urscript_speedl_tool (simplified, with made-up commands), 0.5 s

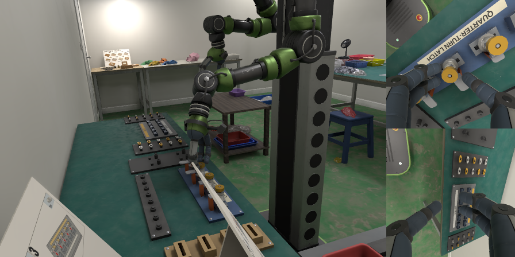R 52 201 1296, -42 88 -22, -78 -48 -40, 26, tips 0 -22 145, 12 21 147, -12 21 147. L -1 380 814, 1 100 2, -40 2 -91, 31, tips 0 26 146, 12 -23 147, -12 -23 147. Base. Camera 450, -2 31 95, 100 6 0

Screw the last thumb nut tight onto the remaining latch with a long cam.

right: speedl(in_tool([0.000, 0.000, 0.000, 0.00, 0.00, 0.00]), a=5)
right: rq_move(203)
right: set_thumb([0.000, 0.000, 0.000])
right: set_index([0.000, 0.000, 0.000])
right: set_middle([0.000, 0.000, 0.000])
left: speedl(in_tool([0.003, 0.000, -0.001, -0.01, 0.00, -0.90]), a=5)
left: rq_move(199)
left: set_thumb([0.000, -0.014, -0.002])
left: set_index([0.000, 0.003, 0.000])
left: set_middle([0.000, 0.000, 0.000])
set_base([0.000, 0.000, 0.000])
